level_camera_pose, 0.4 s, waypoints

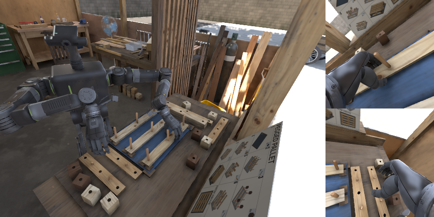R -218 540 469, 18 98 2, 25 -2 -97, 62, tips 15 8 125, 21 85 126, 3 85 126, -12 86 122, -28 88 109. L 87 676 664, 6 99 -14, -78 14 62, 45, tips 15 -17 124, 20 -77 125, 4 -77 126, -13 -77 122, -28 -73 110. Base. Camera 726, 3 58 82, 100 -5 0
R445635367518598502525498403062t500500500i500500500m500500500r500500500l500500500 L522669416506599486422514562045t500500500i500500500m500500500r500500500l500500500 B500500500

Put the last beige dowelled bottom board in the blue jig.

R445635367518598502525498403063t500499500 L522670416500600491422506562030t500477495i500513498m500507499r501503500
